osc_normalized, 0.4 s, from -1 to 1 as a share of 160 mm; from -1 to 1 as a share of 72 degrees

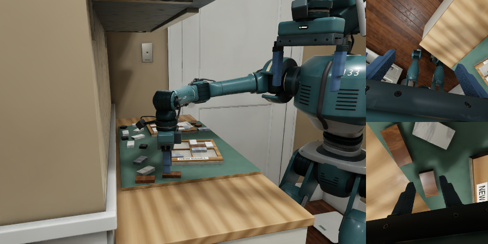R 560 -274 50, 0 1 -100, -66 -75 -1, 45. L 480 96 335, 0 0 -100, 0 -100 0, 110. Base. Camera 1024 361 398, -62 -74 -25, -77 64 -1

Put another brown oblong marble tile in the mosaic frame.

[0.000, -0.005, -0.037, -0.010, 0.001, 0.002, 0.18, 0.000, 0.000, 0.000, 0.000, 0.000, 0.000, -1.00, 0.000, 0.000, 0.000]
